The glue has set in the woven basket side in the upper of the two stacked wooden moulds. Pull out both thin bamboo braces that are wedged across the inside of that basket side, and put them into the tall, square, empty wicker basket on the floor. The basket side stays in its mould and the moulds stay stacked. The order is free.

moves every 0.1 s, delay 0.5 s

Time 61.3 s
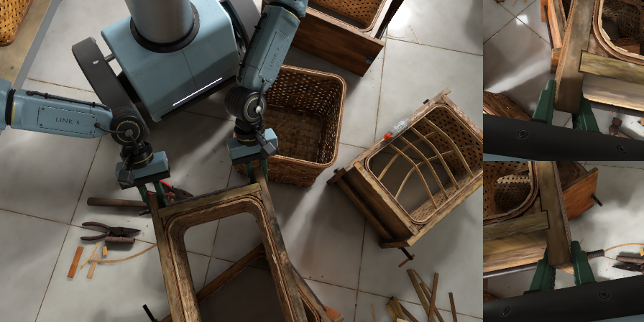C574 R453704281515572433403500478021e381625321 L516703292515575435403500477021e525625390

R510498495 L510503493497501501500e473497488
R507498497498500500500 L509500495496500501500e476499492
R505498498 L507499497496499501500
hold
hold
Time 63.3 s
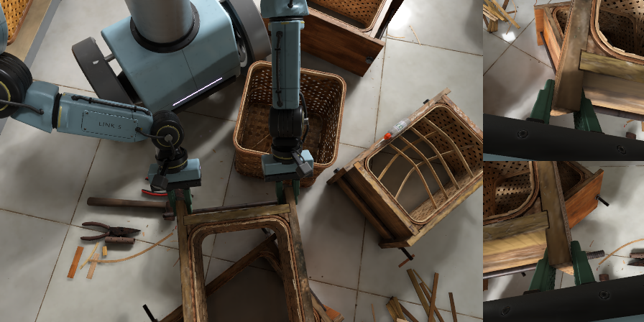C574 R464704278509572431401500487021e394629323 L529703283509571430401501487039e512619380

L498497501500500501500e520503509
L499494505e533505515
R504498497 L499488510
R506497495498499500500 L498481514
R510497491498500500500 L496478520
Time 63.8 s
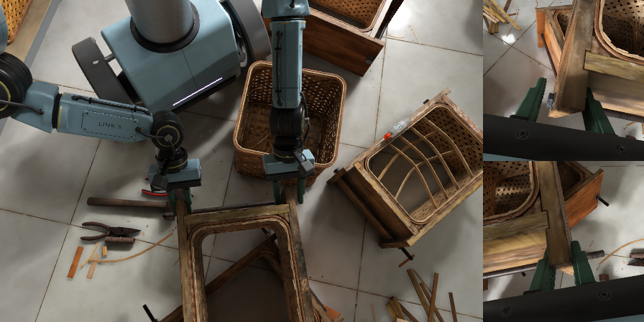C574 R464704278509572431401500487021e395629323 L529703283509569429401500487046e515620381

R516497486498501500500 L492480528
R519496483499501500500 L489485535
R521496482499501500500 L485491540
R522496480499502500500 L482497544e514513539
R524496478 L480501546501501500500e508514540
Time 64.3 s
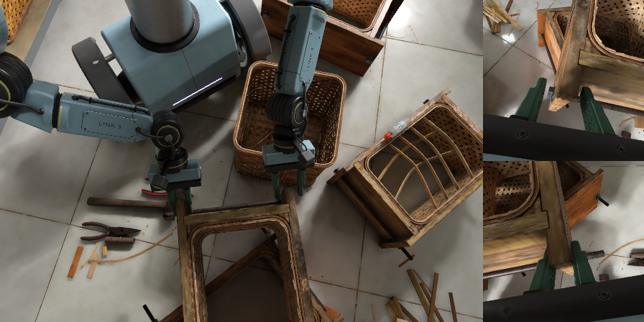C574 R466704277508571431401500488021e396629323 L528694291510569428401499486046e535623394

R522497476498503500500 L480503547
R516497478498504500500 L480503547
R511498483498506500500 L481503547
R507498484 L481503547
R502498485 L481504547500501500504
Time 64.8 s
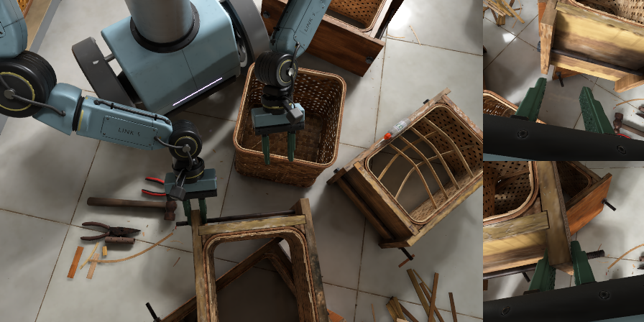C574 R476704271508572431401500489021e409628323 L521691311510569428401499486046e546628415

L482506545501502500500
L484510541502504500508
L486515537503507500500
L489522533504510500506
L491527528505513500500
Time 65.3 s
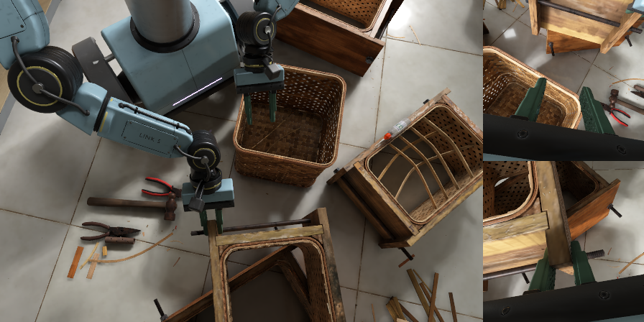C574 R483704266507572431400500490021e419627324 L511692337509569428401500487047e547632435

L493529524506514500500
L495527520506513500500
L496521516505511500500
L497514511503508500500
L498508506502504501500
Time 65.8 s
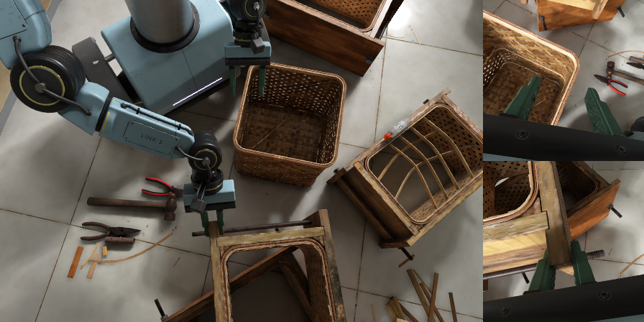C574 R483704266507572431400500490021e419627324 L504702356499574432400500502061e549631445

L499504502
L500501500
hold
hold
hold
